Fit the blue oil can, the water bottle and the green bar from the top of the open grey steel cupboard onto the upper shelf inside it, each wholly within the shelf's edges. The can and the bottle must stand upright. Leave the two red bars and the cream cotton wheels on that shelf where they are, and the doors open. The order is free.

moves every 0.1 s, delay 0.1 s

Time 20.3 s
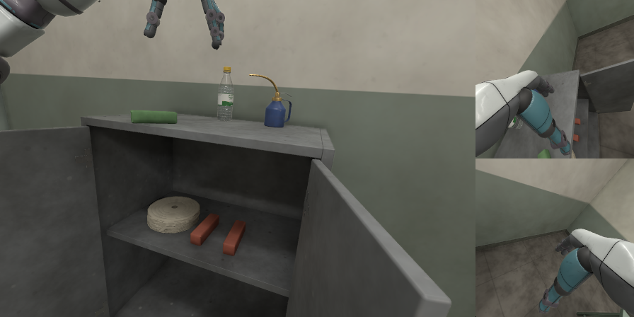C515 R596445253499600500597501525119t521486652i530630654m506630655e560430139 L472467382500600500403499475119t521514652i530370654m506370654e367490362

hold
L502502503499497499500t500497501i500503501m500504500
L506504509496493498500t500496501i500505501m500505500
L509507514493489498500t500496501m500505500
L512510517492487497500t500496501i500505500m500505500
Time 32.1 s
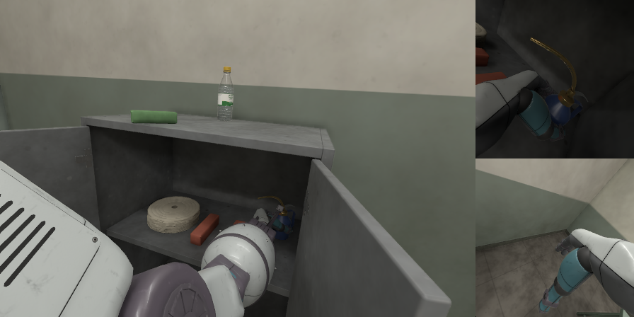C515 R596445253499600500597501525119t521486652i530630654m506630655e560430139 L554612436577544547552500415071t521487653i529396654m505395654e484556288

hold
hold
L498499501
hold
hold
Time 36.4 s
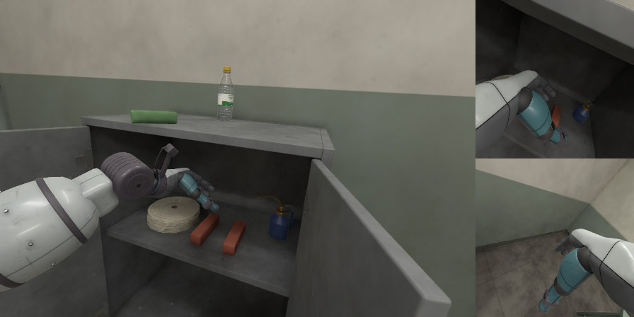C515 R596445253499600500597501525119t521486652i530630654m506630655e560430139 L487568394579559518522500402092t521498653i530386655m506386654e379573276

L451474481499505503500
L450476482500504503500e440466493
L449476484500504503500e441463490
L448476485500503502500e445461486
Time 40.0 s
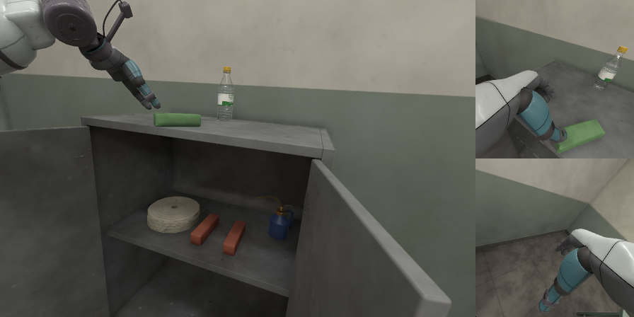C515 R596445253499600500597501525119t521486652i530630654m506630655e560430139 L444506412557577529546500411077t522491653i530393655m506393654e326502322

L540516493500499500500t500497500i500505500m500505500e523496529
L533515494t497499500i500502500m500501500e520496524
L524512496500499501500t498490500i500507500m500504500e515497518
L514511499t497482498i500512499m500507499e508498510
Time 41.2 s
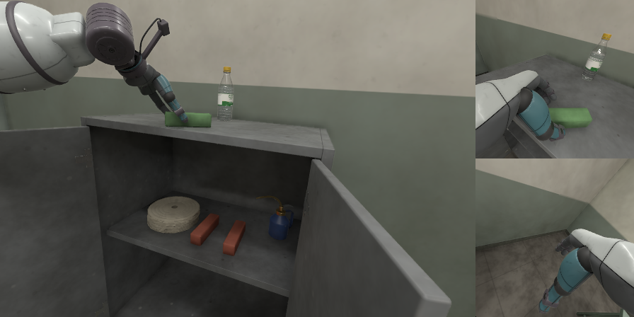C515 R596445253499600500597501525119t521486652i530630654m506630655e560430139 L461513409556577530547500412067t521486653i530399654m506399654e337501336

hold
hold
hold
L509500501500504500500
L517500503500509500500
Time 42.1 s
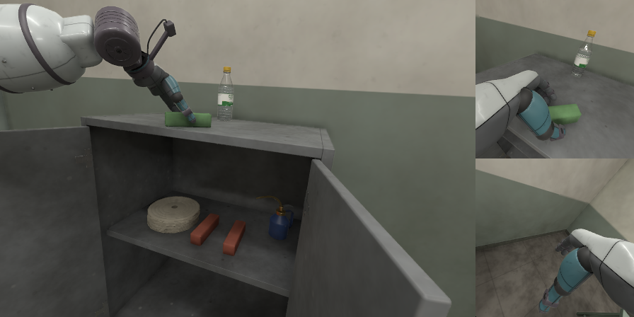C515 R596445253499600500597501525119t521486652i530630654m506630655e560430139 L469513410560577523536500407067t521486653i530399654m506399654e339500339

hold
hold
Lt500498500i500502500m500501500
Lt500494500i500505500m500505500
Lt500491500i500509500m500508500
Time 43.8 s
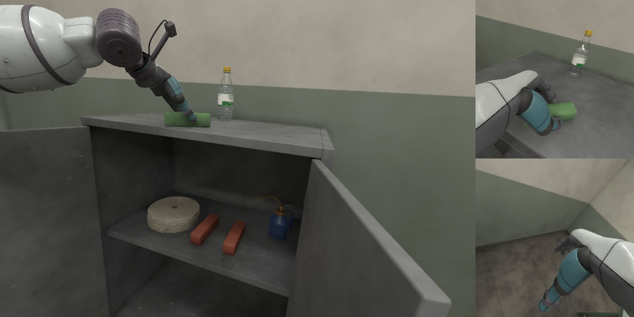C515 R596445253499600500597501525119t521486652i530630654m506630655e560430139 L470513410561576522535500406029t521466652i530418654m506416654e339499339

L500498500t503472491i500520494
L498489498500502500500
L495478494500504500500
L487474482500509500500e485499485
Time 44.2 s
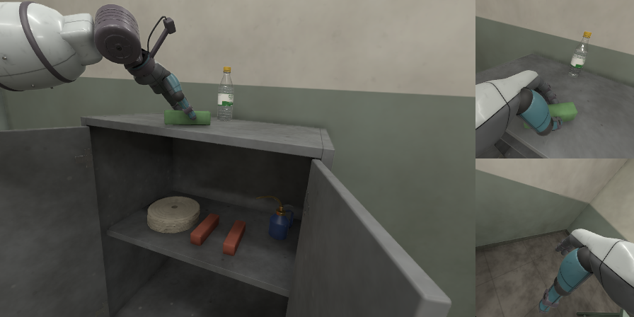C515 R596445253499600500597501525119t521486652i530630654m506630655e560430139 L469511410561577521533500406029t521467652i530418654m506417654e339499339

L480477471500514500500e475502472
L474487464500517500500e468506460
L473497461500519500500e464506452
L472508460500520500500e464504446
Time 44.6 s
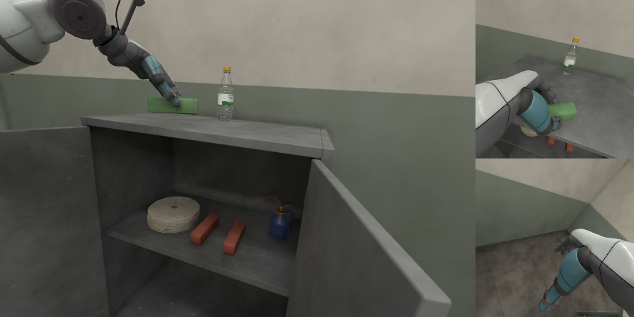C515 R596445253499600500597501525119t521486652i530630654m506630655e560431139 L460504395564577506510500400029t521467652i530418654m506417654e326501323

L473515459500521500500
L476524459500520499500
L482533461500518499500
L495542467499514500500
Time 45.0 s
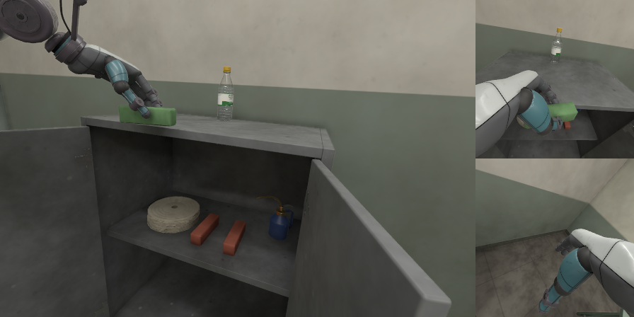C515 R596445253499600500597501525119t521486652i530630654m506630655e560430139 L451511379563577491485501401029t521467652i530418654m506417654e317502306

L507548473499510500500
L518550480499507500500
L525550486
L530548491
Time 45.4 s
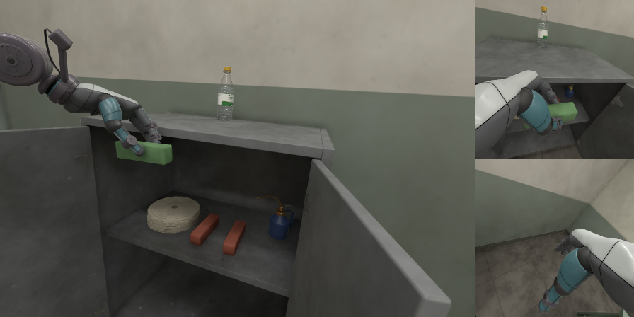C515 R596445253499600500597501525119t521486652i530630654m506630655e560430139 L455531368562577482472500404029t521467652i530418654m506417654e315508295

L533546493
L535544496500499501500
L536544498500498501500
L537542499500498500500t504471491
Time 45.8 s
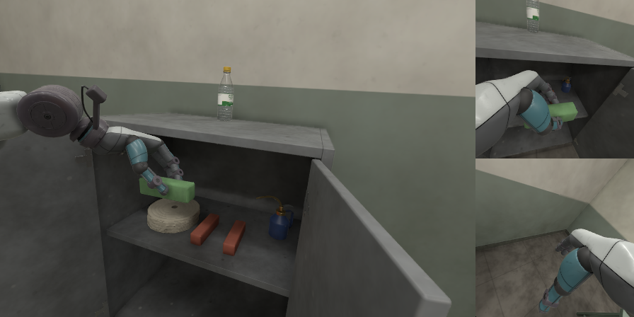C515 R596445253499600500597501525119t521486652i530630654m506630655e560430139 L469551366562577482472500404029t521467652i530418654m506417654e324523298

L537542500500497500500
L538541501500497500500
L538541502501496500500
L539540504501496500500e542537497
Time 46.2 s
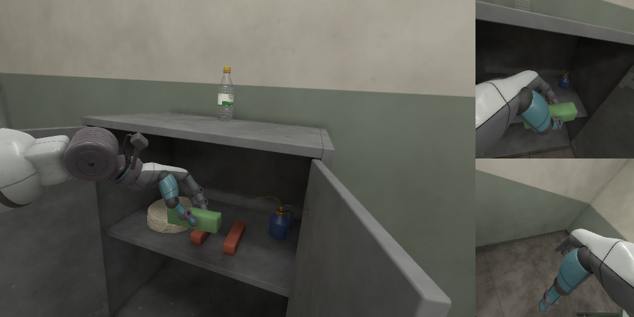C515 R596445253499600500597501525119t521486652i530630654m506630655e560430139 L486569366563576484476500403029t521467652i530418654m506417654e340541299

L539539505500496500500
L539539508500496500500
L539539509500496500500
L540537511500496501500
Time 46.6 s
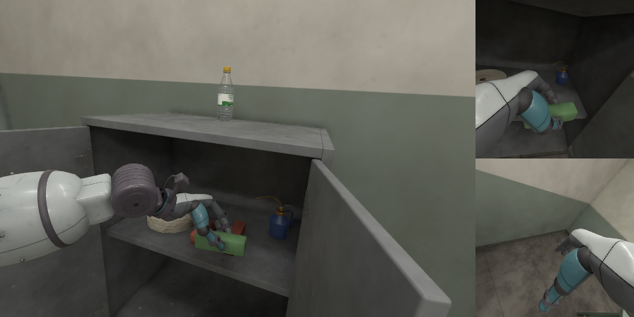C515 R596445253499600500597501525119t521486652i530630654m506630655e560430139 L503587369563576488481500402029t521467652i530418654m506417654e358556297

L540537513500495501500
L540535517500495500500
L540532522501495500500e551518501
L537526530501495500500e549512509
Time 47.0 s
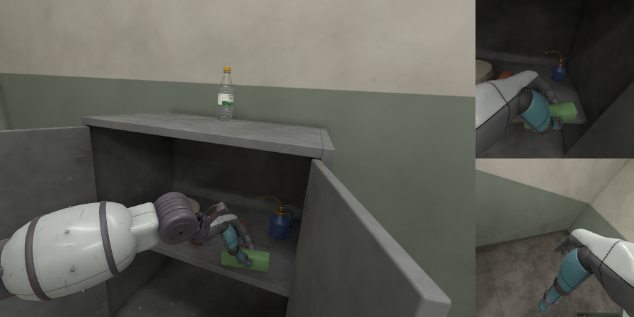C515 R596445253499600500597501525119t521486652i530630654m506630655e560430139 L523604376564577492488500401029t521467652i530418654m506417654e385569297

L533520538500495500500e546506516
L525511547
L517504553500498500500
L510500556
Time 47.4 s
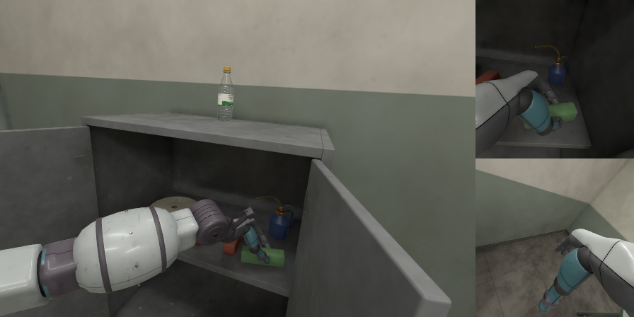C515 R596445253499600500597501525119t521486652i530630654m506630655e560430139 L534611392564577494491500400029t522467652i530418654m506417654e399570304

L505501552
L503505542
L502508530
L501505516
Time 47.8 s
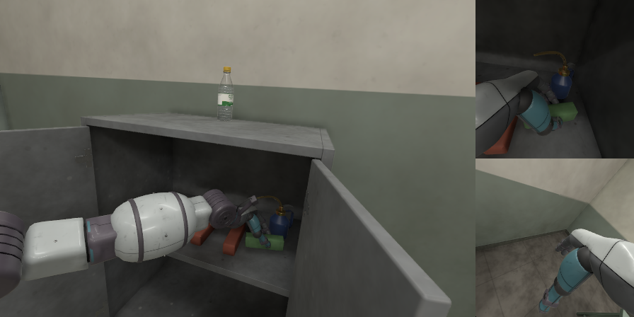C515 R596445253499600500597501525119t521486652i530630654m506630655e560430139 L537613411564577494492499400029t522467652i530418654m506417654e408564318

L499501506501499500500
hold
hold
L499498501
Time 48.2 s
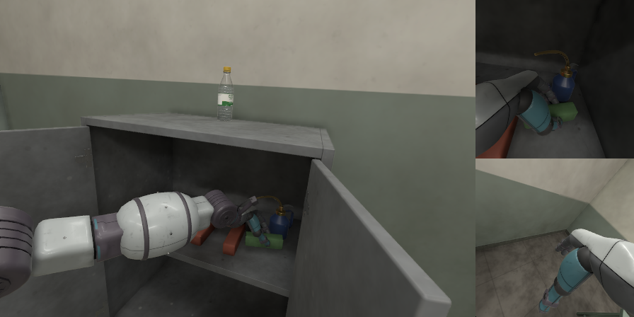C515 R596445253499600500597501525119t521486652i530630654m506630655e560430139 L537614414564577495492500400029t522467652i530418654m506417654e410563319

hold
L500500500
L500503500t505471491i499519494
L500505500
L499505500
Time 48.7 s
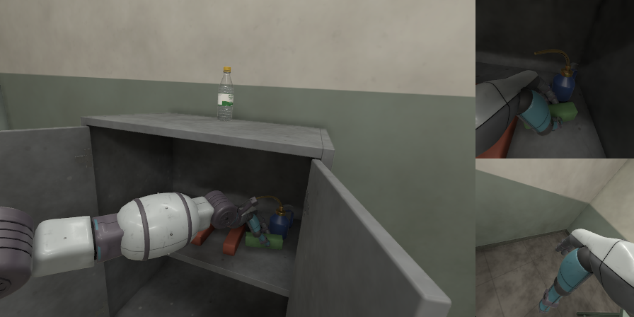C515 R596445253499600500597501525119t521486652i530630654m506630655e560430139 L537615414564577495492500400029t522467652i530418654m506417654e410563319

L499505500
L500505500
L500505499
L499499500
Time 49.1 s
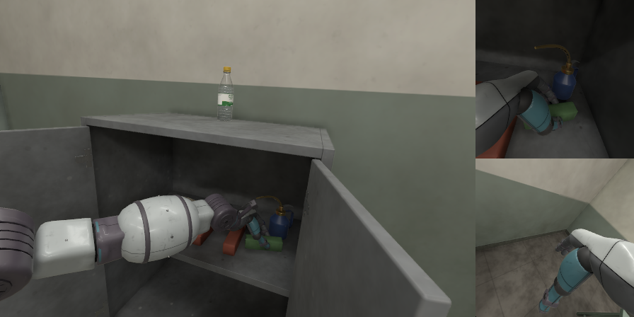C515 R596445253499600500597501525119t521486652i530630654m506630655e560430139 L538617414564577495492500400029t523467653i529418654m506418654e411564319

L499499500
hold
hold
hold
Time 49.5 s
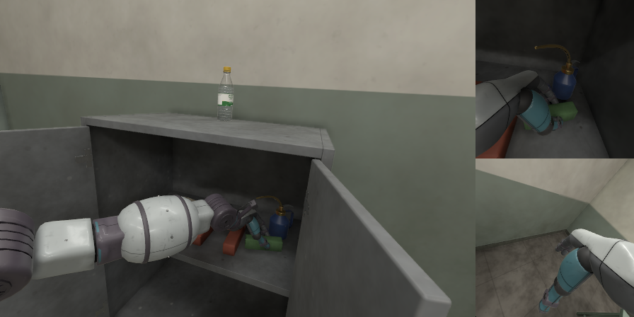C515 R596445253499600500597501525119t521486652i530630654m506630655e560431139 L537617414564577495493500400029t523467653i529418654m506418654e411564319

L500499500
L500500500t502476493i500516495m500507497
Lt501491498i500506499m500503499
L499499500t500501500i500499500m500499500
hold
L499498500i500499500m500499500
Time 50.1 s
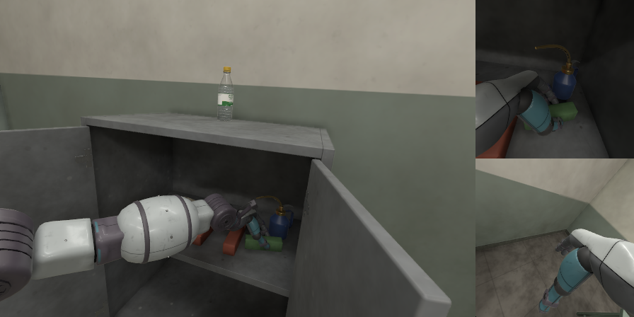C515 R596445253499600500597501525119t521486652i530630654m506630655e560431139 L537617414564577495493500400033t523470653i529417654m505416654e411564319

Lt501500500i500499500m500499500
L499498500t501502500i500498500m500497500
Lt500506500i500493500m500494500
L498498500t499510500i500490500m500491500
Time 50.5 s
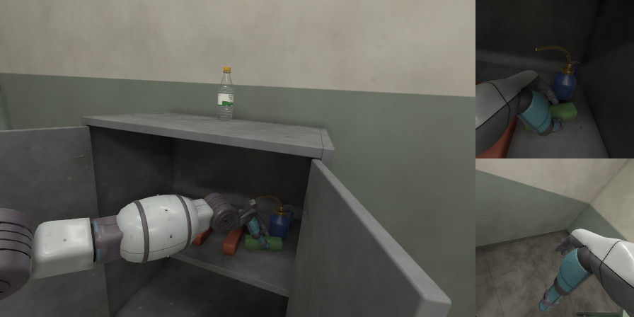C515 R596445253499600500597501525119t521486652i530630654m506630655e560430139 L537616414564577495493500400036t523471653i529415654m505414654e411564319

L492491499500500499500t499511500i500489500m500489500
L484482497500500498500t499510500i500489500m500488500
L474471490499500496500t499510500i500489500m500488500
L465465482499501494500t500510500i500489500m500489500
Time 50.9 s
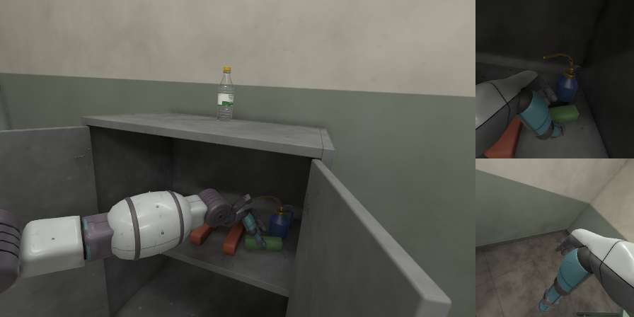C515 R596445253499600500597501525119t521486652i530630654m506630655e560431139 L532611413565575496493500400063t522483653i529401654m505400654e406563318

L460463474499502491500t500511500i500489500m500489500
L458464470499502490500t500509500i500492500m500492500e440494479
L458466467499502489500e441492476
L459467466499502489500i500498500e443490474
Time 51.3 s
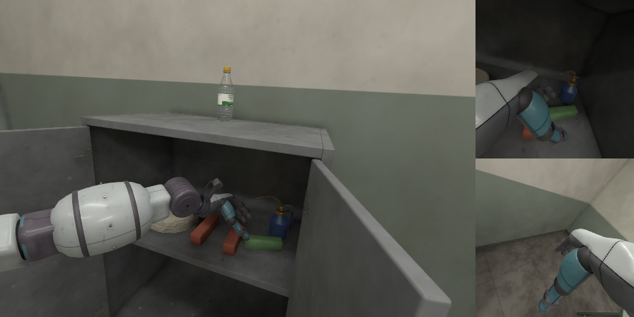C515 R596445253499600500597501525119t521486652i530630654m506630655e560431139 L515595402574567494491500400087t521496653i530388655m505388654e384562311

L460467465499502489500e445487472
L460467465498501489500e447484471
L460466465498501489500e448480472
L460465466498502489500e448476473
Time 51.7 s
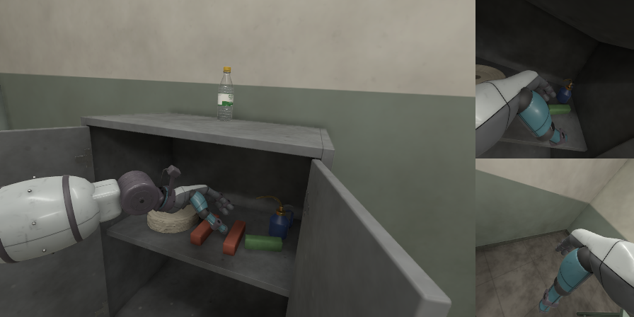C515 R596445253499600500597501525119t521486652i530630654m506630655e560431139 L496578385584553492490500400090t521497653i530387655m505387654e356556295

L461462469499502490500e450472475
L461460471499502491500
L462457474499501492500
L463455477499501492500
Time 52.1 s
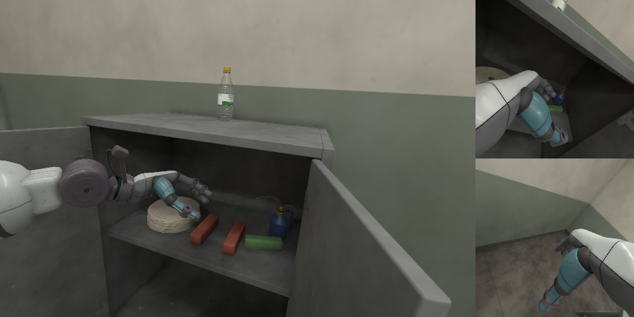C515 R596445253499600500597501525119t521486652i530630654m506630655e560430139 L482563374589544490489500401090t521497653i530387655m505387654e341547287

L465452481499501493500
L467449485499501495500
L469446489499501497500
L471444494499501498500
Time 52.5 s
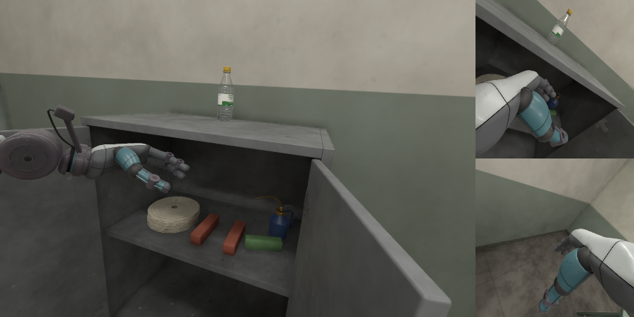C515 R596445253499600500597501525119t521486652i530630654m506630655e560430139 L467542366592537489489500401090t521497653i530387655m505387654e324531279

L476443502
L481442511500501500500e475442520
L488447526501500501500
L495454540501499501500
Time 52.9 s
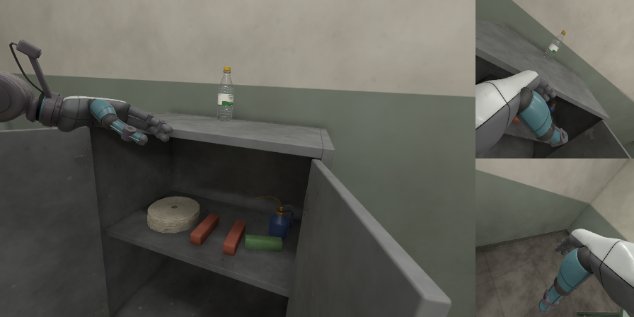C515 R596445253499600500597501525119t521486652i530630654m506630655e560431139 L458518368592537488487500401090t521497653i530387655m505387654e311509282

L500464552500497500500
L502472557500496500500
L503477560500495500500e516496542
L504481561500494500500e519500541
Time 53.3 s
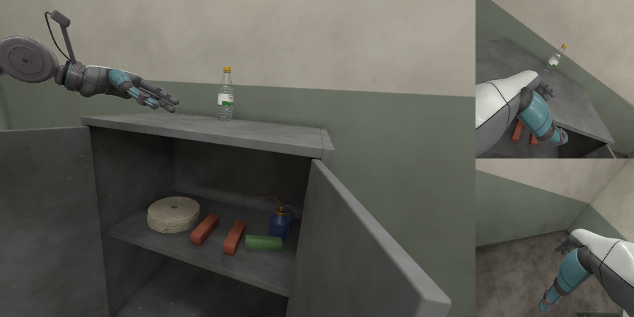C515 R596445253499600500597501525119t521486652i530630654m506630655e560431139 L458503390592539491491500400090t521497653i530387655m505387654e312497300

L505484561501493500500e521503539
L506486562501493500500e523503539
L506488563500493499500e524502538
L506488563500493499500e526500538
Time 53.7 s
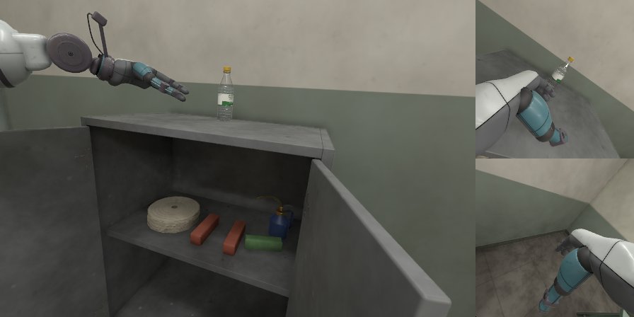C515 R596445253499600500597501525119t521486652i530630654m506630655e560431139 L460497416592539498498500400090t521497653i530387655m505387654e320495317

L507489562501493500500e527498537
L508490562501493500500e530499537
L509492563501493500500e531497536
L511493563500493500500e533494536
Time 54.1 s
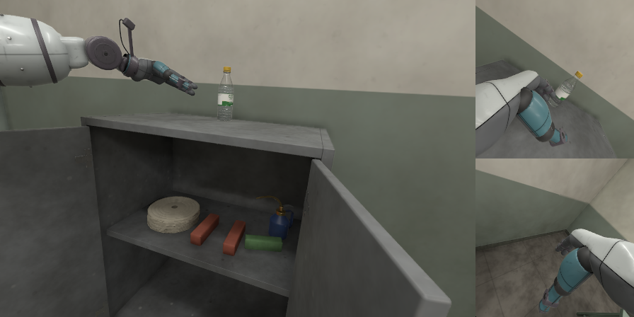C515 R596445253499600500597501525119t521486652i530630654m506630655e560430139 L463492442592538506506500400090t521497653i530387655m505387654e331492334

L514494561500493499500e535491536
L516495558501493499500e536491534
L517497548501494500500
L517499535
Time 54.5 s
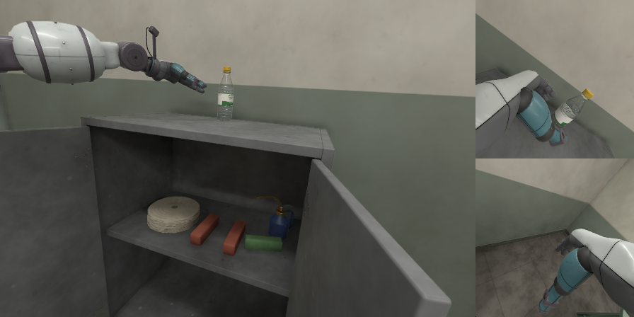C515 R596445253499600500597501525119t521486652i530630654m506630655e560431139 L470489467592537513514500401090t521497653i530387655m505387654e345487349

L511500520501497500500
hold
hold
hold
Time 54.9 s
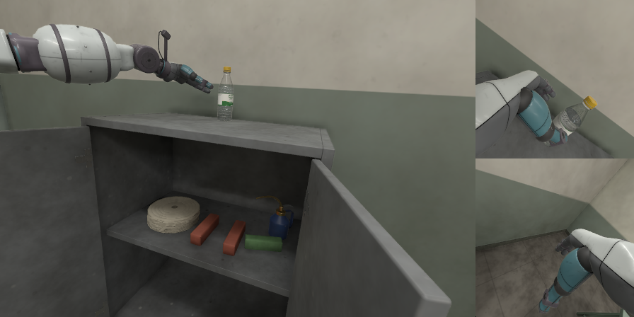C515 R596445253499600500597501525119t521486652i530630654m506630655e560431139 L474489474592537515516500401090t521497653i530387655m505387654e353485355

hold
L500501501
L500501501
L500501501
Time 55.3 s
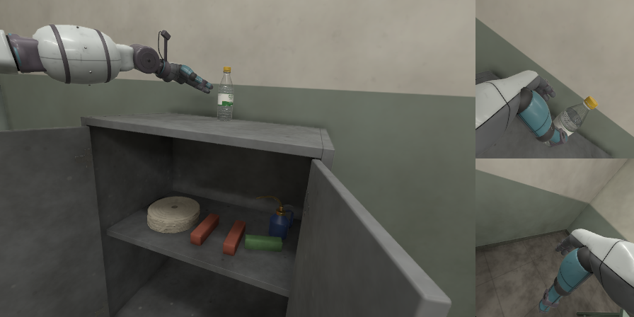C515 R596445253499600500597501525119t521486652i530630654m506630655e560431139 L474489475591537516517500401090t521497653i530387655m505387654e353485355

hold
hold
L512505500t500497500i500501500m500502500
L524509500t500494500i500505500m500505500
L533513501t500494500
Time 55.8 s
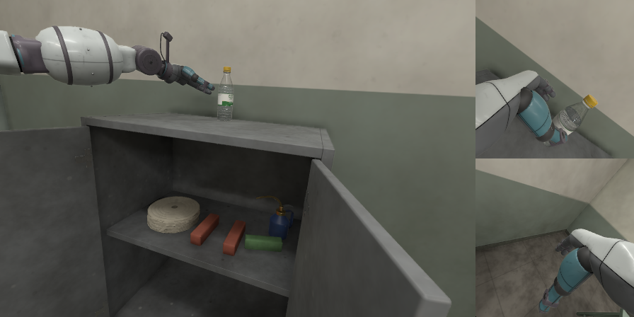C515 R596445253499600500597501525119t521486652i530630654m506630655e560431139 L477491475592537516517500401088t521496653i530388655m505388654e354486356

L534514503i500505500m500505500e521497513
L530512503t500496500i500502500m500501500e519494512
L522508502t500491500i500505500m500503500e515496509
L511505501t500498500i500501500m500501500e509500505
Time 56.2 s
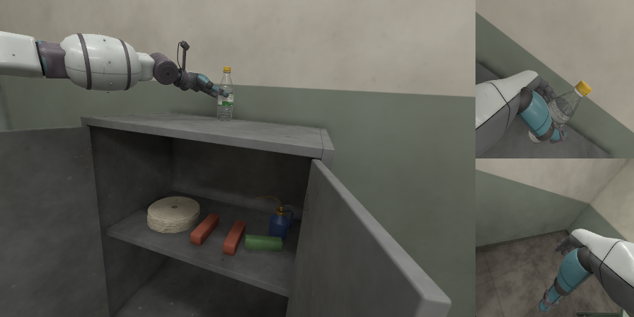C515 R596445253499600500597501525119t521486652i530630654m506630655e560431139 L491496476592537516517500401074t522488653i529394655m505393654e364484362

Lt500502500
hold
L500499500
hold
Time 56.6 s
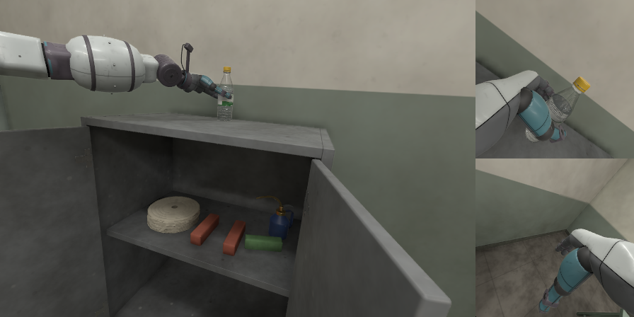C515 R596445253499600500597501525119t521486652i530630654m506630655e560431139 L492497476591537516517500401075t521490653i529394655m505394654e365485362

hold
hold
L500499499
hold
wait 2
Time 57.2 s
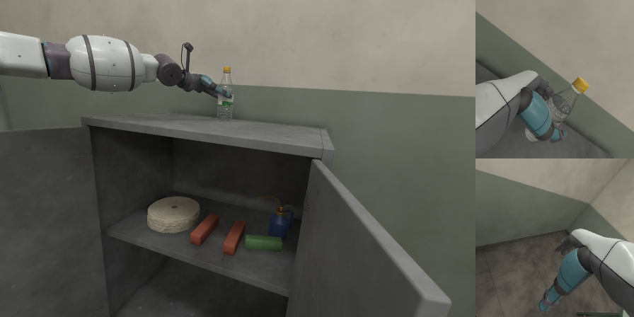C515 R596445253499600500597501525119t521486652i530630654m506630655e560431139 L492496476591537516517500401075t521490653i529394655m505394654e365485362

Lt500496500i500503500m500503500
Lt500492500i500507500m500507500
Lt500489500i500510500m500510500
Lt500489500i500511500m500511500
Lt500495500i500511500m500511500
Lt500502500i500503500m501500500
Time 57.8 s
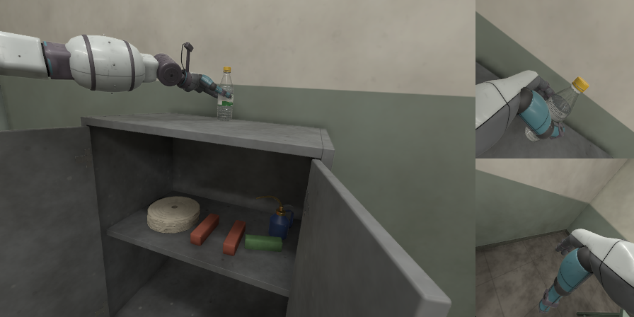C515 R596445253499600500597501525119t521486652i530630654m506630655e560431139 L492496476591537516517500401057t521481653i529404655m505403654e365485362

Lt500494499i500502499m500500499
Lt501484498i500505499m500501499
Lt501479497i500510498m500505499
Lm500506499
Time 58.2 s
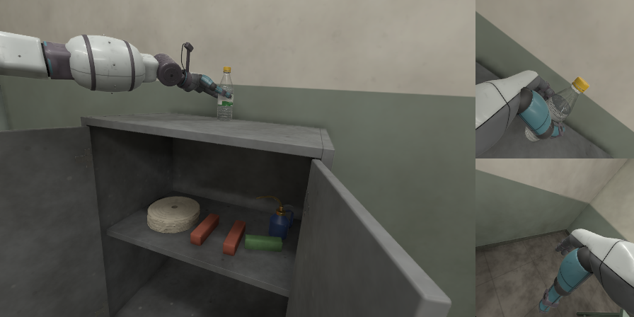C515 R596445253499600500597501525119t521486652i530630654m506630655e560431139 L492496476591537516517500401054t521480653i530406654m506404654e365485362

Lt501481497i500514498m500509499
Li500514498m500509498
hold
hold
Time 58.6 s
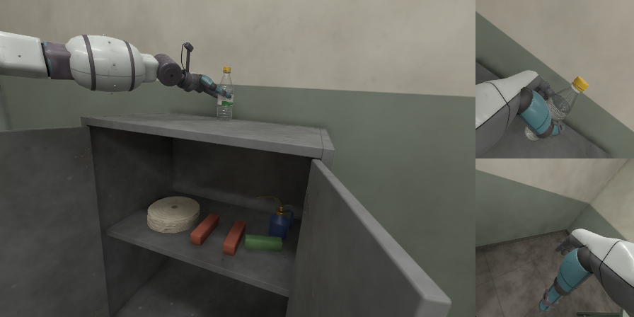C515 R596445253499600500597501525119t521486652i530630654m506630655e560431139 L492496476591537516517500401051t521478653i530407654m505406654e365485362

L499491494
L498482486500502500500
L496475473500504500500
L493476461500506500500e477503486
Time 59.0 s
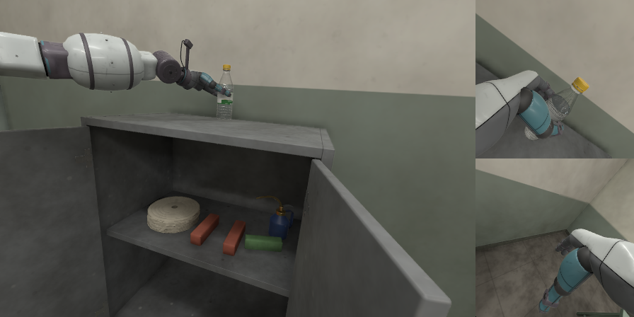C515 R596445253499600500597501525119t521486652i530630654m506630655e560431139 L492493473592537515516500401050t520478653i530408654m505406654e363485361

L491478453500507500500e473506482
L491483449500508500500t503481497e471505480
L492487447500509500500e472506479
L492489445500509500500e472505478
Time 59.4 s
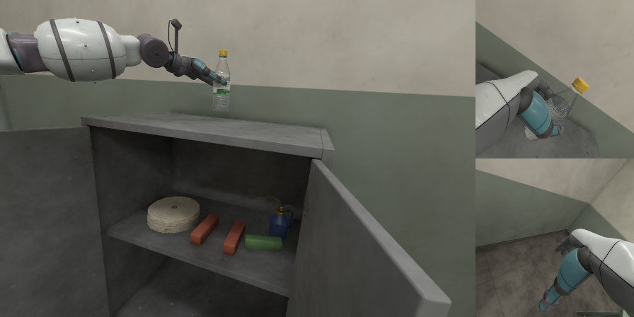C515 R596445253499600500597501525119t521486652i530630654m506630655e560431139 L488485455592538507508500400050t520478653i530408654m505406654e352488354

L491491445500509500500e474505478
L491494445500509500500e474505477
L491495445500509500500e475505476
L491498444499509500500e475503475
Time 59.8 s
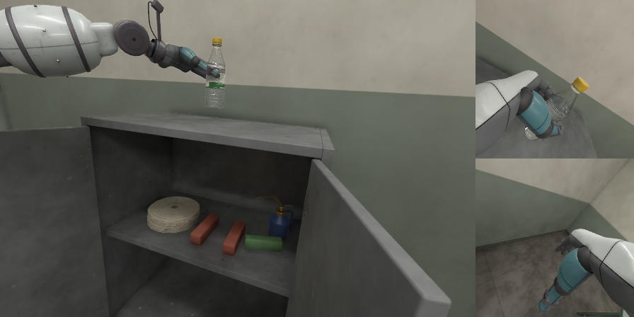C515 R596445253499600500597501525119t521486652i530630654m506630655e560431139 L485481431593538497496500400050t520478653i530408654m505406654e341491344

L491499444499509500500e475503474
L491502445500509500500t504481497m501507499e477503474
L491506445500509500500e476503472
L491509446500509500500e477504471
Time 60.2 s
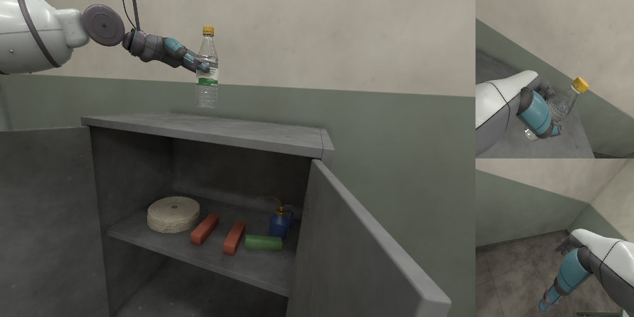C515 R596445253499600500597501525119t521486652i530630654m506630655e560431139 L481481407591538486485500401050t520478653i530408654m506406654e331493334

L490514447499508500500e479504470
L491518449499508500500e479505469
L491525451500507500500e481505468
L492532454500506500500e484507468
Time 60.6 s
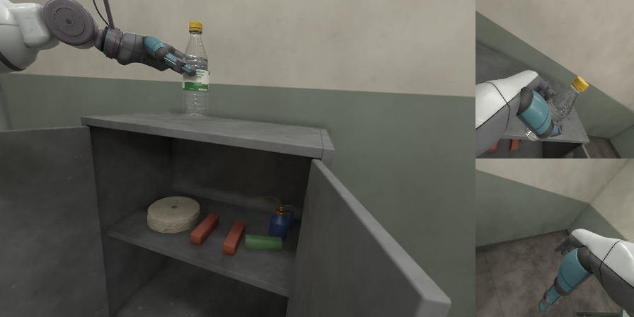C515 R596445253499600500597501525119t521486652i530630654m506630655e560430139 L477487384590538476475500403050t521478653i530408654m506406654e323495321

L495539460500505500500e486509470
L497544465499504500500e490511473
L500549471499502500500e495518475
L503551476
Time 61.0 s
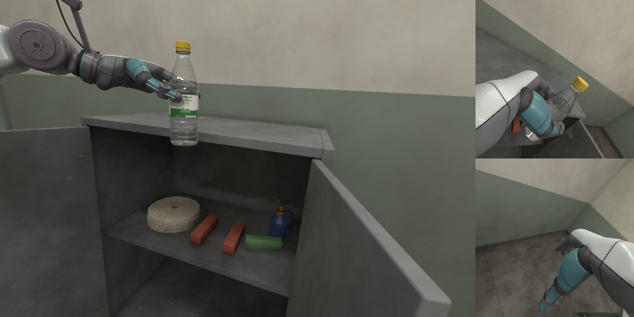C515 R596445253499600500597501525119t521486652i530630654m506630655e560431139 L475502367588538471468500405050t521478653i530408654m506406654e317500308

L509552481500499500500
L514552485500498501500
L521550489500497501500
L526548493500496501500
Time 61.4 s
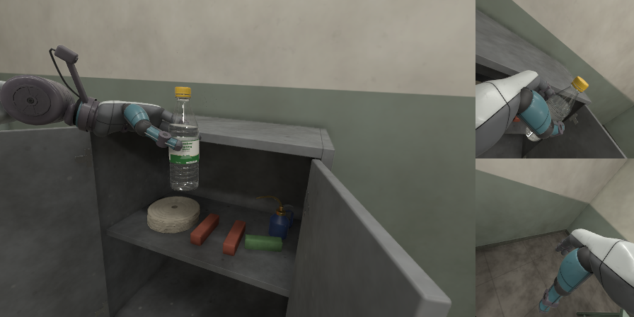C515 R596445253499600500597501525119t521486652i530630654m506630655e560430139 L478524358589537472470500405050t521478653i530408654m506406654e320517297

L531546499500495501500
L534543504500495501500
L537540510500495501500
L538538514500495501500
